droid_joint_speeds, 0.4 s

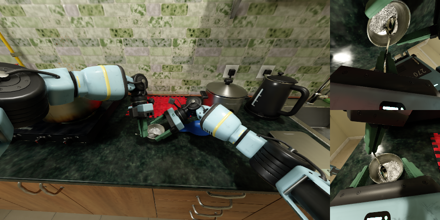R joints 100 12 -66 58 -58 74 -75, 575 61 41, -30 84 -46, 94 33 -1, 91. L joints 138 13 -124 62 -33 93 -2, 531 104 66, -53 -16 -83, -49 -75 45, 7. Torso joints 358. Camera 219 3 415, 81 3 -58, 4 -100 0

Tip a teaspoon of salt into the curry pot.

[0.00, 0.00, 0.00, 0.00, 0.00, 0.00, 0.00, 0.23, 0.01, 0.26, 0.04, 0.31, 0.14, -0.42, 0.38, 0.96, 0.000]
